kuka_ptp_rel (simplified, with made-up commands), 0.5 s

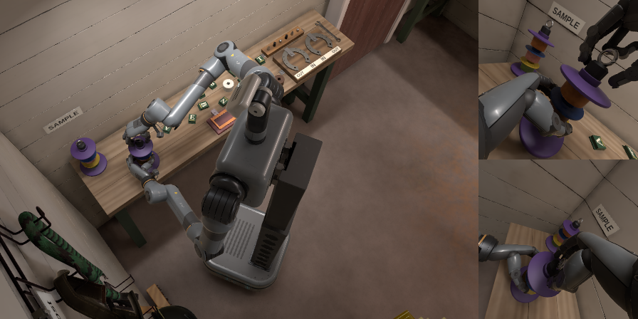R joints 53 50 -75 115 32 -56 58, 534 -10 197, 0 1 -100, 85 52 1, 44, tips 17 16 124, 26 77 125, 6 77 125, -13 40 66. L joints -1 17 -38 82 -14 4 104, 533 -2 83, 23 -91 -34, -97 -25 0, 65, tips 17 -6 123, 27 -87 125, 6 -88 125, -16 -90 121. Torso joints 836. Base. Camera -88 600 1685, 13 -42 -90, -93 -37 4

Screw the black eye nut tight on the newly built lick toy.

R: PTP_REL {A1 2.31, A2 1.84, A3 2.29, A4 3.33, A5 4.08, A6 -2.91, A7 -0.69}
R: GRIP(43.7)
L: PTP_REL {A1 -0.30, A2 0.97, A3 0.03, A4 0.47, A5 0.32, A6 0.38, A7 0.24}
L: GRIP(85.1)
L: SET_thumb({thumb_x 0.1, thumb_y 9.8, thumb_z 0.0})
L: SET_index({index_x 1.2, index_y -10.2, index_z 0.0})
L: SET_middle({middle_x 0.0, middle_y -10.2, middle_z 0.0})
L: SET_ring({ring_x -0.7, ring_y -11.9, ring_z 0.0})
